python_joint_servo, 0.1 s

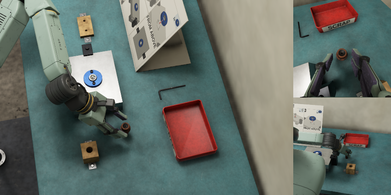R joints -54 109 71 138 101 73 -72, 651 -163 63, 60 -23 -77, -36 -93 0, 48. Torso joints 520. Base. Camera 552 -738 1443, 13 42 -90, 98 -21 4
arm.servo_j([-0.940, 1.907, 1.236, 2.402, 1.759, 1.274, -1.258])
arm.gripper.move(0.048)
torso.move(0.520)
base.move(0.000, 0.000, 0.000)

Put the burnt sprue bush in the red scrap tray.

arm.servo_j([-0.917, 1.896, 1.286, 2.388, 1.806, 1.258, -1.266])
